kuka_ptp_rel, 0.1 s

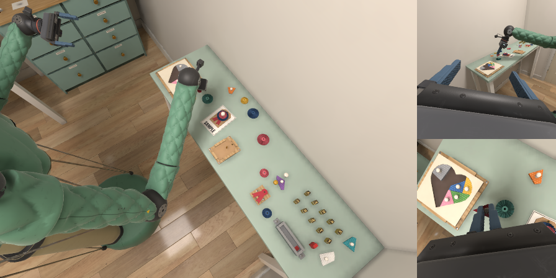R joints 11 14 -16 105 20 -82 -4, 759 -164 90, 45 20 -87, 42 -91 0, 12. L joints -13 22 23 117 105 -73 91, 571 371 267, 49 -87 -7, -83 -43 -37, 110. Torso joints 901. Base. Camera 288 -581 936, 30 23 -92, 59 -81 -1

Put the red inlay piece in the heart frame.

R: PTP_REL {A1 1.76, A2 -0.17, A3 -1.23, A4 -1.83, A5 2.40, A6 0.02, A7 -2.97}
R: GRIP(6.2)
